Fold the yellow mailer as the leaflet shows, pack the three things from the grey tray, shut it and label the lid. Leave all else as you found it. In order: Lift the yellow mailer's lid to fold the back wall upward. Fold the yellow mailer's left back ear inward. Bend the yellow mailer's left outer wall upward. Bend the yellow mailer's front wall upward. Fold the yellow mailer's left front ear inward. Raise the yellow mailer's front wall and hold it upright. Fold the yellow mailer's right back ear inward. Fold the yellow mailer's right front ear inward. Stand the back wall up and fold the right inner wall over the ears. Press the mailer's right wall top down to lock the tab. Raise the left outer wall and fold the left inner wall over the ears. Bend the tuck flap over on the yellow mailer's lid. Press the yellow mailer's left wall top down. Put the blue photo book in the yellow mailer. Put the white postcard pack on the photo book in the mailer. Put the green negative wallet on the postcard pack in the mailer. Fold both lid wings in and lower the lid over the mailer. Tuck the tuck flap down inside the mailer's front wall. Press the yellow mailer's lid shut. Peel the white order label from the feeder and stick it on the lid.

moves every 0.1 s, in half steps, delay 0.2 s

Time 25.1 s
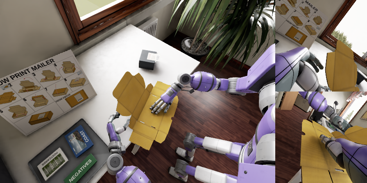C559 R550694337482596479427472438029t555604574i526643598m505654601r482645597e646651351 L486669310551532580581514443047t515484625i521422626m504422626r487422621e539649214

Rm489486513r499492508 L530530490509506516500
Ri501499502 L546512485502502506500
L557494492496500498500
Ri501499501 L562494508492496489500t496512502
Rm489486513 L562502526490496487500t494515502
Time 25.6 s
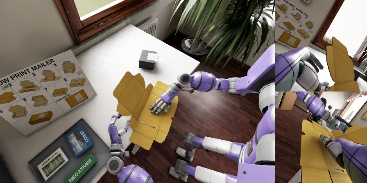C559 R550694337482596479427472438030t555604574i527643598m505654601r482645597e646651351 L492671308551532580576526441036t520473623i521422626m504422626r487422621e545652214

Rm489485513r500492508 L545498539t498510500
L532502546498504504500t500508500
Ri501500500m489485513 L518502547499514516500e485500529
Ri501500499 L506504541499520526500t501501500e473494538
Ri501500499 L497506535502522529500t502494500i500503500m500502500r500505501e471494545
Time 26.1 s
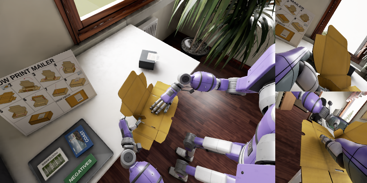C559 R550694337482596479427472438029t555604574i527642599m505653602r482645598e646651351 L504671317553535577575523438053t513490625i521422626m504422626r487422621e548654214

Ri502500498 L496506531502520526500t501489499i500504499m500503499r500506501
Ri502500498 L499504521501514514500t501490499i500504499r500505500
Ri502500498m493486513 L500502507500504503500t500492499i500504499m500503499r500504500
Ri502501496r504493507 L502500486499490488500i500504500r500503500
Ri503502495m495486513r505493507 L501496469497480477500t500495499m500503500r500503500
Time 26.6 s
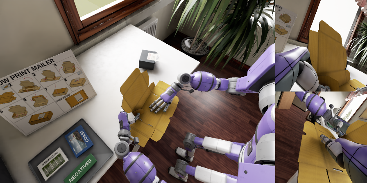C559 R549694338481596479425472440029t555604574i526642598m500653601r478644598e646651351 L503673322557543571561536429041t516482624i521426625m504425625r487428622e543652222

Ri502502495m495485514 L500496460497476472500t500496500i500503500r500503500
Ri500501499m496485514r506492508 L492496453498478474500t500499501
Ri498498503m496485515r507492509 L472500441499486483500i500503500m500501501r500502500
R504518499508498487500i498498504m497484515r507492509 L463504425503494488500m500502500r500502500
R504512499516498498500m498485515r508492509 L485504411504500482500t500504500i500496500m500496500r500492500
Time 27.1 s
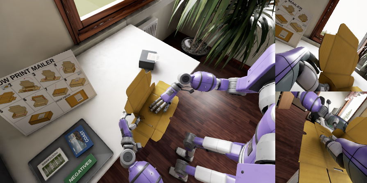C559 R549694338481596479425472440030t555604574i528644595m500654601r479645597e646651351 L501671312551533579578520441035t515478624i521428625m504428625r488432622e549653210

R503504498526500508500m498486513r508492508 L518506401506504475500t500506500i500493500m500494500r500489500
R503496500531500514500m499486513r507494507 L534504396505504471500
R501490502530500517500m500486512r505496504 L537504397505504471500e536480432
R500488503529500521500m500488511r502499501 L538504398505506471500m500499500e534476436
R500486503528500524500m501492506r498505495 L537506399507506470500e535476443
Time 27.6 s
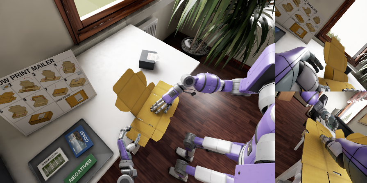C559 R549692339468595496428473436026t555604574i527643597m499647608r487638605e652650348 L505672286558518580580506441046t515484625i521423625m504423625r487422622e556649194

R498484504527498525500m501496503r497507492 L537506399507504470500e534476449
R497480502528498527500m502500500r497506494 L534506406505504474500
R497482502525500526500m504510492r497503497 L522502446504504485500
R496484505520500523500m504512489
R497486512508498507500 L500502500
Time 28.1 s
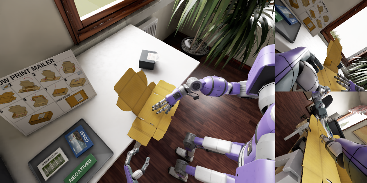C559 R547687341447583517435473429024t556604574i527643597m502643612r483645598e660649344 L513672263563500578578490438047t515484625i521423625m504423625r487422622e564644182

R496492518492496489500m501505495
R496496518482496476500
R498500517477496473500m500501499e462500536
R498502517477496473500
R498504517477496473500
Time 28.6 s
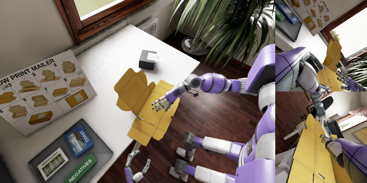C559 R547685344454588510435474429029t555604574i527643597m504653602r482645598e656648350 L513672262563500578577490437047t515484625i521423625m504423625r488422622e564644182

R499504516477496473500
R498502514478496474500
R499502508488498484500
hold
R500500500499500498500
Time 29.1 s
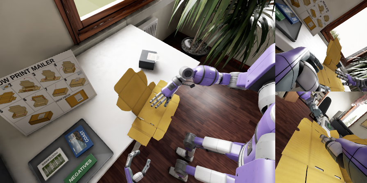C559 R547686347474596492431476431029t555604574i527643597m504653602r482645598e646646358 L513672263563500578577490437047t515484625i521423625m504423625r487422622e564644182

hold
R500500500
R501502502499500498500
R500506507490498487500
R497512512484498479500
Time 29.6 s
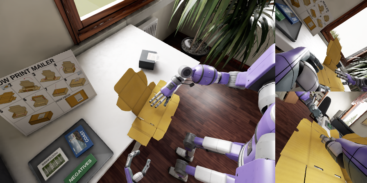C559 R547686347475596491431476432029t555604574i527643597m504653602r482645598e646646359 L513672262563500578577490437047t515484625i521423625m504423625r488422622e564644182

R498524511485498481500
R499536506490498490500
R500542500
R500540500
R502530499m500499501r500497503
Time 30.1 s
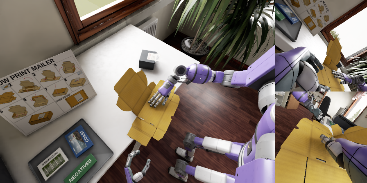C559 R547693349486597480430476433030t555604574i527643597m504655600r482646596e639647360 L513672263563500578577490437047t515484625i521423625m504423625r487422622e564644182

R502520499504500495500m500496505r500496504
R502516499r500496504
Ri500497504r500495505
Ri500496505m499494507r499496504
Rm499494508 Le515516516
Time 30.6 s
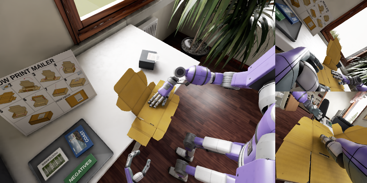C559 R547695349483596479430473433033t555604574i527646594m505658596r483648592e639648359 L514672262563500578577490437047t515484625i521423625m504423625r487422622e564644182

Ri500495506m499493508r499495506 Le528532534
Rm499492509 Le532538546
Ri500494506m499492510 Le527536549
Ri500494506m499491510r499495506 Le526534553
Ri500494507m499490511r499495507 Le517524542
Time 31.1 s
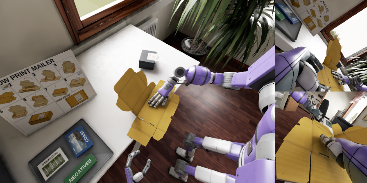C559 R547695349483596478431473433032t555604574i527645595m505657597r482648593e639648359 L514672262563500578577490437047t515484625i521423625m504422625r488422622e570651191

Rm499490511
Rm499490511r499493508
Ri499494507m499489511r499492509
Rm499489512
R506516501r500492509 L498502501
R506498501m499489511r500492509 L501534504500502500500
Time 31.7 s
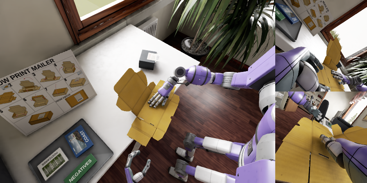C559 R547694349482596478431472433030t555604574i527644597m504655599r482646596e639648358 L514672262563500578577490437047t515484625i521423625m504422625r487422622e572654196

R504476502i500495505m499488512 L505572506500506500500
R505472516i500496504r500494506 L511588514500508500500
R505482534i501501498r500495505 L518582527500506500500
R505504529i501504495r500503496 L529550548
R504524515i500505495m500498503r500506494 L539518568
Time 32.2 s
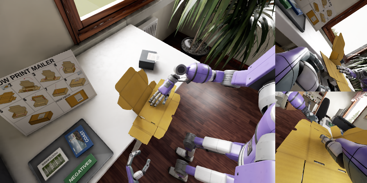C559 R548689352486597480430476433023t555604574i526639602m504645610r482638605e640646362 L516688265566499575575490434047t515484625i521423625m504422625r488422622e567656204

R502536503i500503497m500499502r500506493 L544498577
R502542499m499497503r500503496 L545494579
R500536497m499495505 L540488573496500498500
R502526496m498494506r500499501 L534480562494498495500
R502520496m498492509r500499502 L523468537488490491500
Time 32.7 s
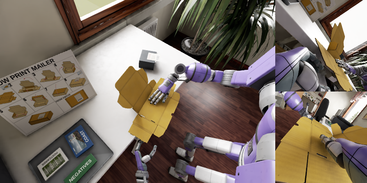C559 R548694354483596479430473433031t555604574i527645595m506656598r482647594e639647360 L527689285567500575574489434047t515484625i521423625m504422625r488422622e576659210

Ri500498503m498490511r500497504 L511458514482482489500
Rm497490511r500497504 L502456506480474493500
Ri500496504m497489512r500496505 L499460508481470502500
Ri500496505r500495506 L501464514487468512500i501500500e554486479
Ri500496504m498488513r501495507 L503470518492470519500e547484479
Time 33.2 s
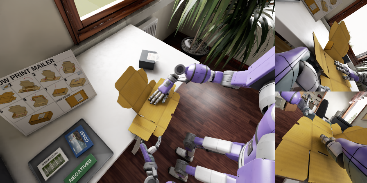C559 R548695354483596478430472434032t555604574i526645594m505657598r482648594e639647360 L530680291553509584583476450047t515484625i520422625m504422625r488422622e590657205

Ri500496505r501494507 L508476517495472524500e542484483
Rm498487514r501493507 L512478519497476530500i502499501e542484489
Ri501495505m498487514r501493507 L515484524501480532500e538488497
Rm498486514 L517486525506482531500e531492504
Ri501496505m498486514 L512494519504488522500i501500500e521496504
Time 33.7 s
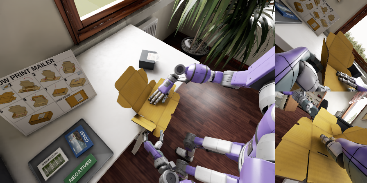C559 R547694354482596478431472434031t555604574i526644596m505656599r482646595e639647360 L531674295528522593596495473047t515484625i521422626m504422625r488422622e601653201

Ri500495505m498485515r501494507 L505498506
Ri500496505 L499506476498506511500
Rm497485515r501494507 L499514443496512518500
Rr501494507 L506514435495514526500
Rm497484515r501493507 L518510448493514530500i500501499
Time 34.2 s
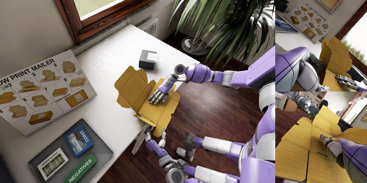C559 R547694354482596478431472434030t555604574i527644597m505655600r482646596e639647360 L533675292523526594596511474047t515484625i522421626m504422625r488422622e604651198

Ri501496504r501493507 L528506464491516532500
Ri501497503 L532504473492516529500i499500500
Ri501497503m498484515 L532502486492516529500
Rr502494507 L526502498491516532500
L521500511491516532500
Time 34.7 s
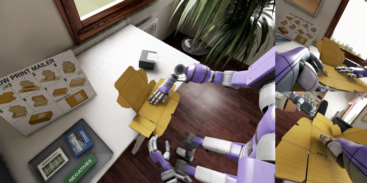C559 R547694353482596478431471434029t555604574i527643597m504654601r482645597e639647360 L540676282526539588585534460047t515484625i521422625m504422625r488422622e609648196

L516500521492516529500
Rm497484515 L512498526492516529500
Rm497483515 L511498527491516532500
L510502530491516532500
Rm497483516 L510506530492516529500
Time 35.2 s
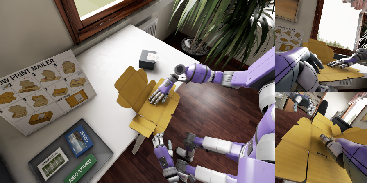C559 R547694354482596478431471434029t555604574i527643597m505654601r482645597e639647360 L544677286525553581566552446047t515484625i521422625m504422625r488422622e607649196

L510510530492516529500
L510512530493516530500
Ri501498502 L507516530492516529500
L507518532491516532500
Rm497482516 L507520532491514532500
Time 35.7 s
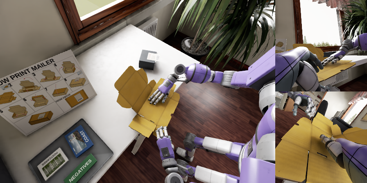C559 R547694354482596478431471434029t555604574i527643597m505654601r482645597e639647360 L547680294520565573541563434047t515484625i521422625m504422625r488422622e602652198

L510520533492514529500
L513514538492514526500
L517504542493512523500
L519498548495510519500
Rm497482516 L520498553495508514500e488512524
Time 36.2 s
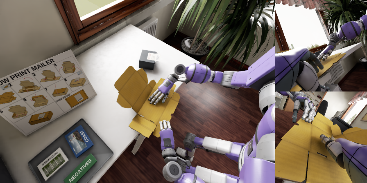C559 R547694354481596478431471434029t555604574i527643597m505654601r482645597e639647360 L550684303511574566514565425047t515484625i521422625m504422625r488422622e597655203

L522498561499504508500e477512520
L521500564e468512517
Ri500499502 L521500567500500500500e472512526
Rm497481517 L521500567e474514532
L514500545e483508521
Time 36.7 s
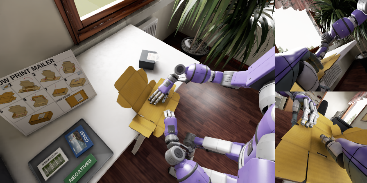C559 R547694354481596478431471434029t555604574i527643597m505654601r482645598e639647360 L556684319508576565507564424047t515484625i521422625m504422625r488422622e591658209

Ri500496504r502494506 L506500518
hold
Ri500497503r502493506
Ri500499500
Le465498481
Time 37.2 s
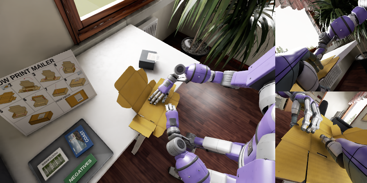C559 R547694353481596478431471434029t555604574i527643598m504654602r482644598e639647360 L558684325508576565507564424047t515484625i521422625m504422625r488422622e589659212

Rr502494506 L498500501e425494464
Rm497481517r502495506 Le405490461
Ri500498502 Le406486469
Rr502494506 L498502501e415482477
Rm497480517r502494507 Le426482486
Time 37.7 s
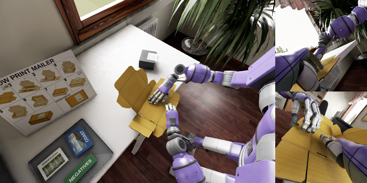C559 R547694353482596478431471434029t555604574i527643597m504654601r482645597e639647360 L558684325508576565507564424047t515484625i521422625m504422625r488422622e572657204

Rr502494507 Le441484492
Ri500498503r502493507 Le452486496
Rr502494506 Le460488497
Le466488498
Ri500500501 Le472490499
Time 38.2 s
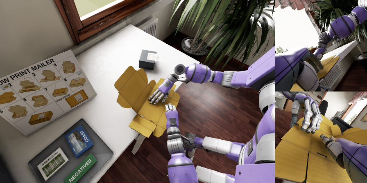C559 R547694353481596478431471434029t555604574i527643598m504653602r482644598e639647360 L558684325508576565507564424047t515484625i521422625m504422625r488422622e558653202

Rm497481517 Le476492501
Ri501500500 L498500501e478492501
Le480492500
Ri500499501 Le480492500
Ri500501499 Le481492502
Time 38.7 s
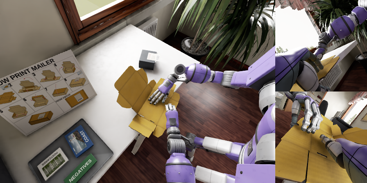C559 R547694353481596478431471434029t555604574i527643598m504654602r482645598e639647360 L558684325508576565507564424047t515484625i521422625m504422625r488422622e551651202

Le481492502
Le481492502
Ri500500499m497480518 L498496507t500495500i500505500m500505500r500505500
Ri500500499 L499486521496498501500e474496522
Ri500500499 L497480530490490500500t500495500i500505500m500505500r500505500e473498531
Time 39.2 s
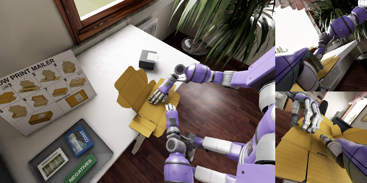C559 R547694353481596478431471434030t555604574i527644597m504654601r482645597e639647360 L558684325508576565507564424045t515483625i521423626m504424625r488423622e547649203

L491476522483480501500t499497500i500501500m499500500r500506500e483500528
Ri500501498m498480517r502495506 L487476512479474499500t499486497i500506498m500502499
Ri501501497 L487480510475472497500t500473493i500513497m500505498
Ri501501497 L487486510472472496500t501464488i499517495m501508497
Ri502502496m499479518 L486488511472472496500t500473491i499511497m500506498
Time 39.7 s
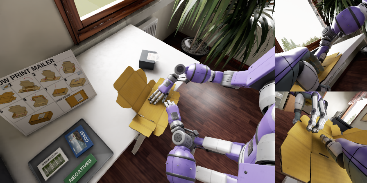C559 R547694354481596478431471434029t555604574i526644597m503654602r482644598e639647360 L556679329498585553523552417029t518475623i521434624m504430624r488431622e544650210

Ri502502495m500479518r503496505 L483488511474472495500t499484496i500507499m500506500r500504500
Ri502502495r503496504 L484490509474472495500t496516505i501489503m500495503r500498500
Ri501504493 L484492509474470495500t495521506i501486504m500494503e513516563
Ri500502497m501479518r503496504 L486494508475468494500t495520504e519516561
Ri500501498r503495505 L489498506480466493500t496510500i500498500e528516559
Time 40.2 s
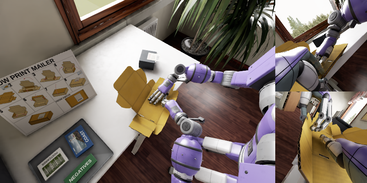C559 R547694354481596478430471434030t555604574i528645596m503654601r482645597e639647360 L553677330492595531546531417029t517476625i521432625m504432625r488431622e548655223

L492498503482466493500t497502499e527512555
Ri500500499 L492498503481466495500t497496499e518506559
Ri499500500m501478518r503495506 L491498504481468495500t498493500i500501500e519502561
Ri499500500 L494498505485474494500t499490500e517502549
Ri499501499 L495500504492486496500t500488499e511500527
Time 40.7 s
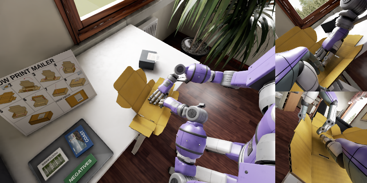C559 R547694354481596478430471434029t555604574i527643597m503654601r482645597e639647360 L551677330491599511571514431043t513488625i521430625m504430625r488429622e554657238

Rm502478518 Lt502486499
Ri500501498m502478519r503495505 Lt503485499
Ri500502497 L498498504t503485498
Lt504484498
Ri500501499m502478519r503495505 L496500505499498498500t503493499i500504500m500504500r500504500
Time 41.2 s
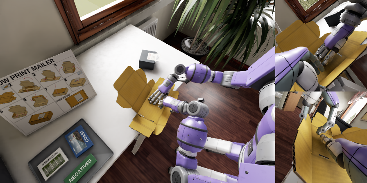C559 R547694354481596478430471435029t555604574i526644597m504654602r482645598e639647360 L551677329492599507576510436038t512483625i521430625m504430625r488429622e555657241

L495500506496494495500t503497500i500505500m500505500r500506500
Ri501502497 L495500506495492494500t502498500i500505500m500505500
L495500506494490492500i500505500m500505500r500506500
L495500506493488490500i500505500m500505500r500506500
L495500506496488491500i500505500m500505500r500506500
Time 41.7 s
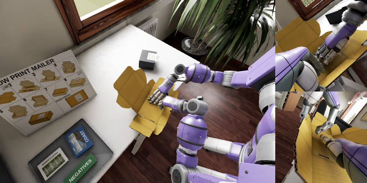C559 R547694354481596478430471435030t555604574i527644597m504654601r483645597e639647360 L550677330496600503580505440034t512485625i521436626m504436625r488436622e556657244

Ri500500499 L495500506496488491500i500506500m500505500r500506500
L495500506493488490500i500506500m500505500r500506500
L495500506494490492500i500506500m500506500r500506500
Li500506500m500506500r500505500
Rm502478519 Lt505491499m500503499r500504500
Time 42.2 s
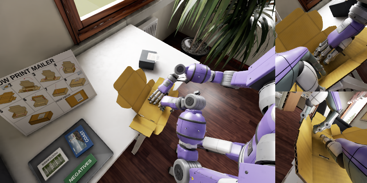C559 R547694354481596478430471435029t555604574i527643598m504653602r483645598e639647360 L550678330504600497586495449027t511487625i521445626m504444626r487446622e559657249

L499498506t505480497i499506497m500502498r500504499
Ri500501497 Lt506468493i499511494m500504497
Ri500501497 Lt507458487i499515491m501507496
R509520496i501501497m503478519 Lt507462487i499512493
R508504497i501502496 Li499518491m500507497r500502500
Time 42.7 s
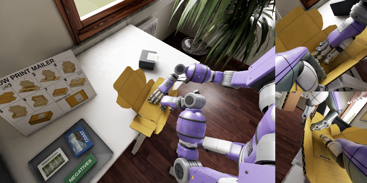C559 R547694354481596478430471435029t555604574i526643598m503653602r483644598e639647360 L550677330504600497586495450007t512474623i520453623m504451623r487451621e559657249

R508486497i501503495r502496505 Lt505475491i499520490m500509496
R508468497i501503495m504479517r501497504
R506450498i500502497m504483513r499501499
R503434500m503490507r498504496
R500420500i500502498m500505496r498504495
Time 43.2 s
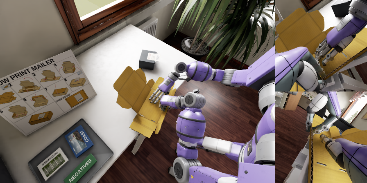C559 R548687353486597480429476433020t555604574i527643598m506635618r485641602e640644363 L549676330503600498587496450000t513468622i521454624m504453623r487453621e559657250

R500412500m498516487
R500424500m498517486
R500456500t500500501i500502497m498512489e494494509
Rt500501499m499506494
Rt501500499 Lt503475491i498520489m500508496
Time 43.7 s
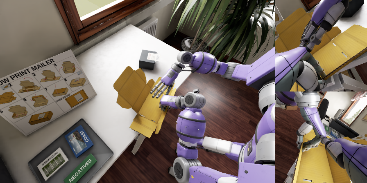C559 R548668354487597482430478433029t556603575i527644596m505651605r483644598e640640369 L549676330504600499587496450000t513468622i521454624m504453623r487453621e559657250

Rt501500499
R500510503i501502498
R501536512t499501499
R503562520500502500500i500502497
R504576525i500500499
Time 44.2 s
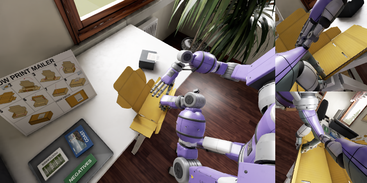C559 R548671354487597481430477433030t557604574i527645596m504654602r483645598e640640368 L549676330503600499587496450000t513469623i520454624m503453623r487453621e559657250

R504574525i500499501 Lt503474490m503508495
R503564518t500500501i500498502
R503554510502502499500
R502546506
R500540503 Lt502474490i498519488m503509494
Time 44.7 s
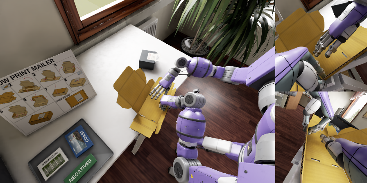C559 R549688359487597481429477434030t556604574i527643597m504654602r483645598e639644364 L549676330503600498586496450000t513469623i520454624m503453623r487453621e559657250

R500538500
R500536500m500500499
R502530499m499498502r499498502
Ri500498502m499496505r499498503
Rt501500500i499496505r498497504 Lt501475491
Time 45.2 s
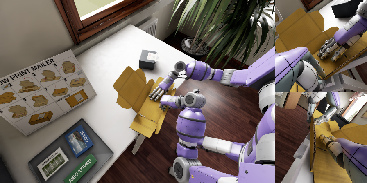C559 R549695360483596479429474434034t555604575i527647592m505659594r483649591e639646362 L549676330503600498586497450000t513468623i521454623m503453623r487453621e559657250

Rt501500500i499495507m498494507r498496506
Rm498493508r498495507 L506508498499502498500t500483495i499513493m502507496
Rt501500500i499494508m498492510r498494508 L516506495502502503500t500496499i500503499m501502499
Ri499493508m498492510r498491511 L526504491503502508500t500501500i500499500m500499500r500499500
Ri499493508m498491511r498490511 L532502489506502511500m500499499r500498500
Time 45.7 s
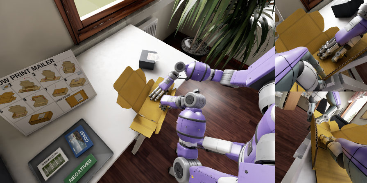C559 R549695360482596479430472435034t557604574i527647593m505658595r483649592e639646361 L550676330501600499586499450002t512470623i520453624m502452623r487453621e559657249

Rt498501500i499493508r498490511 L533500490507504510500t501499499i500500498m500500498r500497500
Ri499493508m498491510 L534498492507504510500t501499499i500501498m500500498r500497500
Rm498491511r499491510 L532498489507504512500t503504500i500490501m499492500r500492500e504504482
Rt501500500i500493508m498490511r499490510 L527506482509508516500t504511501i500484500m499483501r500480501
Rm499489512r499490511 L519516475513516518500t503516501i500477499m500482501r499479502
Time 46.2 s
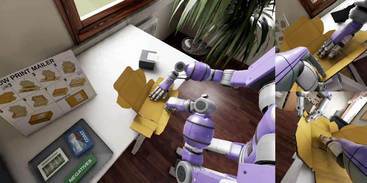C559 R549695360482596478430472435032t556604574i526645595m504656598r482647595e639646361 L557676327490599506585512448012t512474623i521447624m501447623r487449621e562659245

Rt499500500i500493508m499487514r499490511 L515524466515522519500i500479500m502483502r499481501
Rr499490511 L509526463515524519500t501505500i500482500m502489501r500490499
Rt499500500m498487514r499490510 L503532465512524516500t500499500i500495501m501492501r501494499
Ri500494506r499490510 L497536470511522512500t500497501i500502501m502496501
Ri500494506r499491509 L495536471510522510500t500496501e462480433
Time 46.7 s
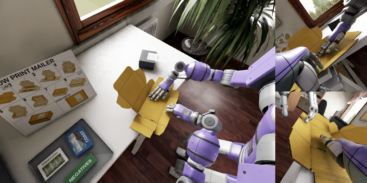C559 R548694360481596478430471435030t555604574i527643597m504655600r482646597e639646361 L560681320476595522571533437053t515488624i521418624m503421625r487424622e557659227

Rm498488512r499490510 L494534472509520508500m502502500r500499500
L494524482504512505500m500505500
L493510488501508502500m500507500
Rm498487513 L482490476508512504500m499509499
L470480460514520509500m499508499
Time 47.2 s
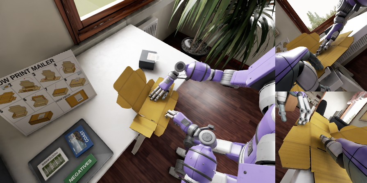C559 R548694360481596478430471435030t555604574i527643597m504655601r482645597e639646361 L559685315473591533558542431049t515484625i521422625m506417626r487422622e550655215

Rm498486513 L465486454518524511500m499505499
Ri500495505 L465498454520526513500m499500500e460440420
Rm498486514r499490509 L464506452520526513500m499498500e466438425
Rm498486514 L464510449520526513500e475438431
Rm498485514 L465512451520526513500e484444442
